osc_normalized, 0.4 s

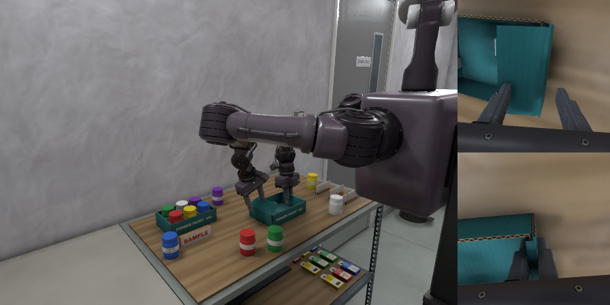R 520 -66 31, -13 -1 -99, 5 -100 0, 9. L 507 129 84, 2 -34 -94, -5 94 -34, 56. Base. Camera -253 769 553, 80 -54 -26, -57 -82 -2

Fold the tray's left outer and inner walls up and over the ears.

[-0.001, 0.003, 0.001, 0.000, 0.000, 0.000, 1.00, 0.006, -0.074, -0.109, 0.002, 0.050, -0.007, 0.39, 0.000, 0.000, 0.000]
